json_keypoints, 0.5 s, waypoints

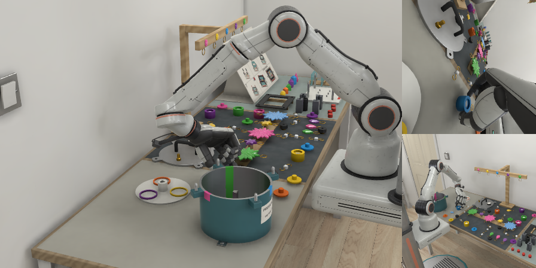R 468 113 32, -56 1 -83, -1 -100 0, 28, tips 21 33 177, 22 102 178, 9 62 105, -14 57 94, -31 55 85. Base. Camera -167 1509 790, 43 -82 -37, -89 -46 -3
{"arm": {"points": [535.2, 111.7, 131.6, 468.5, 136.8, 32.1, 467.9, 88.7, 32.0], "thumb": [21.5, 32.6, 176.5], "index": [21.7, 102.4, 177.7], "middle": [8.6, 61.7, 105.4], "ring": [-14.1, 56.8, 93.6], "little": [-30.7, 55.0, 84.6]}, "base": [0.0, 0.0, 0.000]}

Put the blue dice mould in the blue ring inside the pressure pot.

{"arm": {"points": [535.1, 111.2, 130.1, 468.6, 126.8, 30.3, 468.2, 97.8, 30.3], "thumb": [21.7, 44.5, 174.1], "index": [22.4, 90.3, 175.6], "middle": [8.7, 61.7, 101.4], "ring": [-14.1, 56.8, 89.6], "little": [-29.7, 56.0, 81.6]}, "base": [0.0, -0.2, 0.000]}
